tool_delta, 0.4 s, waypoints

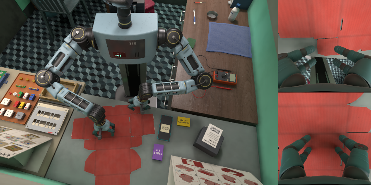R -230 1011 280, 1 99 -15, -100 0 -6, 70, tips 19 -43 131, 19 43 131, -19 37 131, -19 -46 131. L -41 1006 435, -24 97 -1, -97 -24 -6, 40, tips 19 28 113, 19 -28 113, -19 -28 113, -19 28 113. Base. Camera 1834, -3 88 47, 100 3 0

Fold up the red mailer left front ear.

R495503514500499500499t500501500i500499499m500509500r500502500 L500499501500500499500t500500500i500500500m500500500r500500500 B500500500
